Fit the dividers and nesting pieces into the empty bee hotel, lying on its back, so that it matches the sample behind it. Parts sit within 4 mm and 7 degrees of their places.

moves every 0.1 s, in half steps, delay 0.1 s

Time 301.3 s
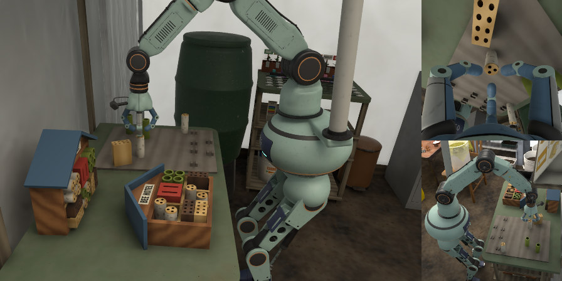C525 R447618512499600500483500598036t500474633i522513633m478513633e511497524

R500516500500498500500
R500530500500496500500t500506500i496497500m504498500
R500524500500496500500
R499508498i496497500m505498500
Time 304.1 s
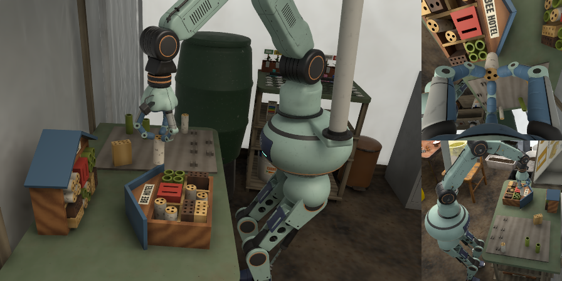C525 R472594451499600500426499567023t500480633i517509633m484509633e529487501

R543502395498470501500
R542504398500474500500
R538508411500480500500
R533512425499484498500
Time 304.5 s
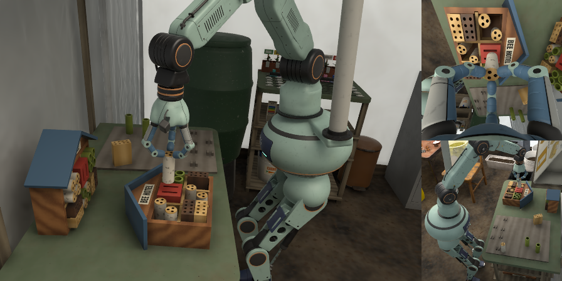C525 R482595428499600500413499550023t500480633i517509633m484509633e532492489

R521518453497492499500
R510522475
R503514492
R501506497
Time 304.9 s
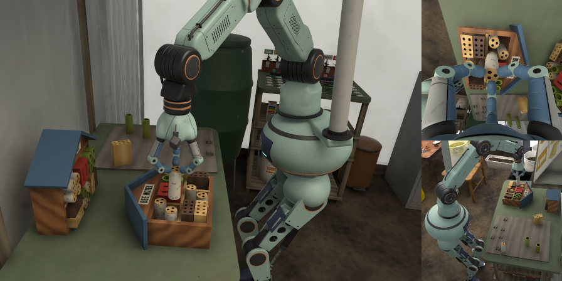C525 R485599419499600500411500546023t500480633i517509633m484509633e532497482

hold
hold
R499508503502500499500
R497520504501500497500
R495530498
